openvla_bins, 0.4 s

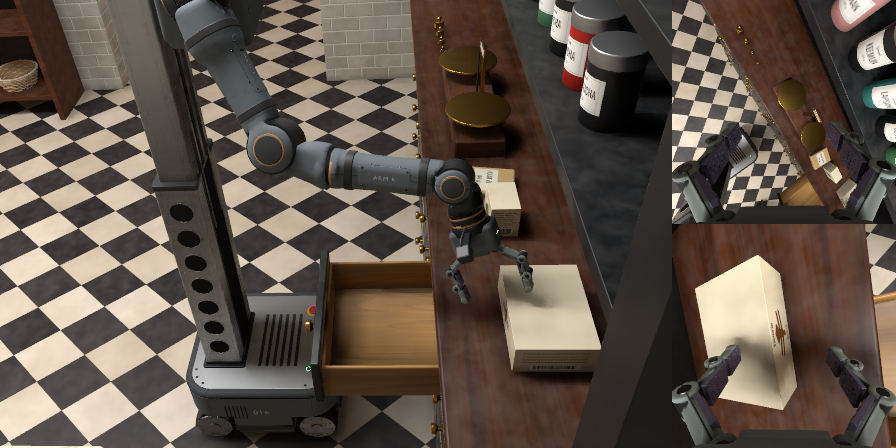R 291 129 1218, 39 88 26, -84 22 49, 106. L 137 -746 1604, 51 55 66, 77 4 -63, 106. Camera 1899, -7 -76 -65

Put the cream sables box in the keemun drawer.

147 148 121 108 115 126 255 128 128 128 128 128 128 255
